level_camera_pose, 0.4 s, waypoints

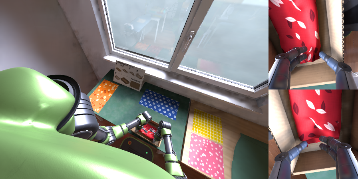R 204 974 107, 1 100 2, 56 -2 83, 32, tips 0 -25 145, 12 24 147, -12 24 147. L 50 973 189, 1 100 2, -74 2 -68, 32, tips 0 25 146, 12 -24 146, -12 -24 146. Base. Camera 1010, 0 83 56, 100 0 0
R551744277501600502556498583032t500500500i500500500m500500500 L513743297501600502426502432032t500500500i500500500m500500500 B500500500

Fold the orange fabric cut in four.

R560721279517593531545464582032 L506720308516594531453535419032t500500499
